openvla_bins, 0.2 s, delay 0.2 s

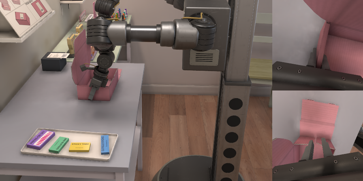R -163 -164 1905, 2 90 44, 97 -13 22, 25. L -213 27 1710, -37 81 45, 13 -43 89, 9. Base. Camera 798, -2 -90 -44

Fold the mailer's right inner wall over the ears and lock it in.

129 123 153 127 76 103 0 128 128 128 128 128 128 19 128 128 128
